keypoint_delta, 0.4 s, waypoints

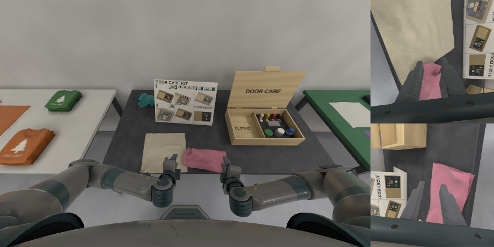R 209 680 270, 8 62 78, -12 78 -61, 31. L -54 671 278, 9 68 72, 1 -73 69, 37. Base. Head 0 52. Camera 772, 0 79 62, 100 0 0

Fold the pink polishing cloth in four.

R396453651477582438487554392 L398464632483570441482538408 B500500500
